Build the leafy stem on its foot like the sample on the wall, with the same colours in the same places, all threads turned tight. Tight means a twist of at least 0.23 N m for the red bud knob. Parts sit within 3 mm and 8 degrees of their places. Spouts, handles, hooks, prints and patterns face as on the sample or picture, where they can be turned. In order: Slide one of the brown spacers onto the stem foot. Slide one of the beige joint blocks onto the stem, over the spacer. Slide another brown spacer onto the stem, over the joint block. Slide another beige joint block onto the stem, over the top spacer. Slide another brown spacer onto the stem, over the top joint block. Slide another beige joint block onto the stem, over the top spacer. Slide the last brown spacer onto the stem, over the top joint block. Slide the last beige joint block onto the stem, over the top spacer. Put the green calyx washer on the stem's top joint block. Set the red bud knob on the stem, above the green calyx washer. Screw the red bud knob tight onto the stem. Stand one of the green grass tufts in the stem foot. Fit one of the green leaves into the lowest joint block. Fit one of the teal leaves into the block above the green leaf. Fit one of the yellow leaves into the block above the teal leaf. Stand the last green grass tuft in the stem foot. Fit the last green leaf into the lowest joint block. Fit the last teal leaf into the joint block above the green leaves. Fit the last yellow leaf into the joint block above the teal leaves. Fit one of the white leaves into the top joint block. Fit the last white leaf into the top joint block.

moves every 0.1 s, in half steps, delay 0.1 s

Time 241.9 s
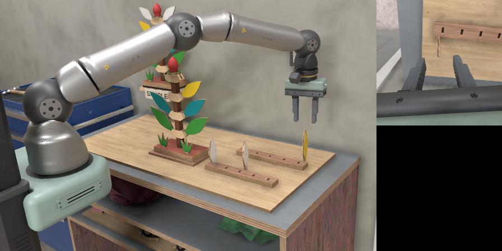C520 R580614548500600500413500550042e494537527

hold
hold
R500520500500500500483
R500542502500502500500
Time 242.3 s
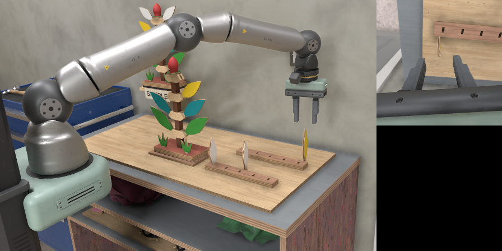C520 R580614548500600500414500551042e494538527

R500564502
R500568500
R500560498
R500540500
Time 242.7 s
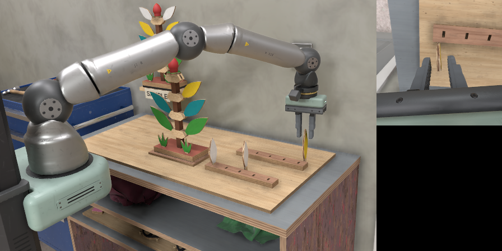C520 R580628548500600500414500551025e496544528

R498520500
hold
hold
hold
R500500500500500500475
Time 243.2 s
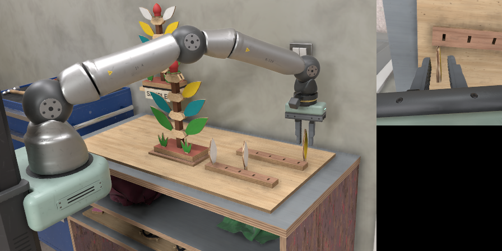C520 R580632548500600500414500551025e496546528

hold
hold
hold
R500496500
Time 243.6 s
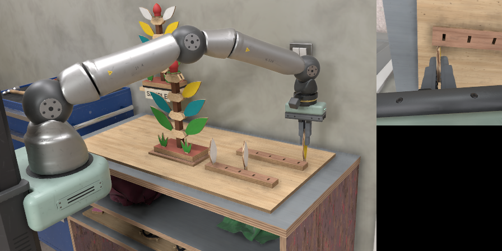C520 R580632548500600500414500551004e496546528

R502480500
R500460502
R490442514500496500500
R476436530498492500500
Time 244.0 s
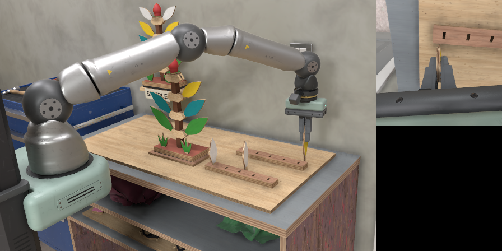C520 R580627548500600500414500551004e496544527

R461446552496484501500e467456539
R447464570494476503500e462462546
R439474581494474503500e462466544
R438476579494474503500e459470542
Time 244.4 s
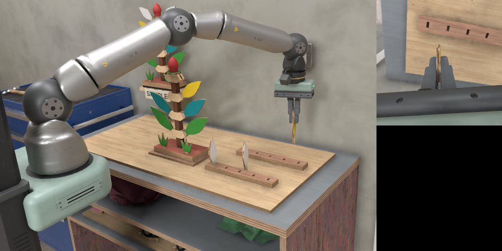C520 R572616559499600498409500541004e489534534

R438476579494474503500e459476542
R439476581494474503500
R439476581496474503500
R440474579496474501500
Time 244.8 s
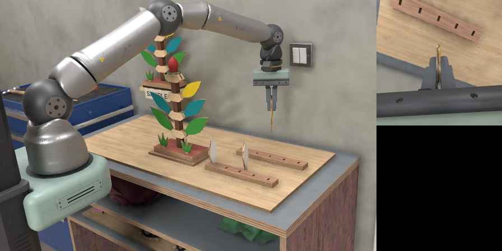C520 R558610577499600493402500521004e480528544

R436474576494474501500
R431476572490474501500
R426474567488474500500
R423474559486472500500
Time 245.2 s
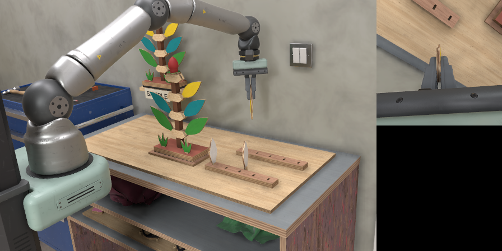C520 R544605594500599488400500501004e471525552

R416472550484470498500
R413472542481472497500
R409472531479472495500
R410474523477472495500
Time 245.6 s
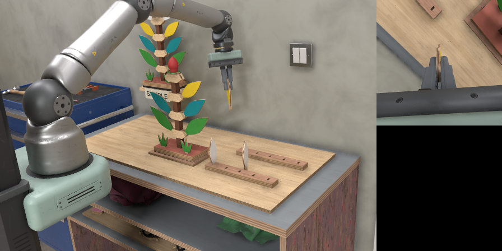C520 R526599605505597476402501480004e459520559

R411474514475474493500
R412474508475476491500e420474519
R413474502476476489500
R413474498476476487500
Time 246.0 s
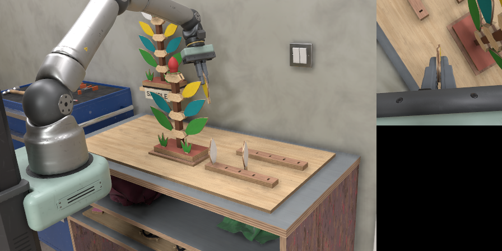C520 R506593609517591461408500460004e442513563

R413474496476478485500
R413474498476478485500
R413472498476476485500
R415472500478476485500
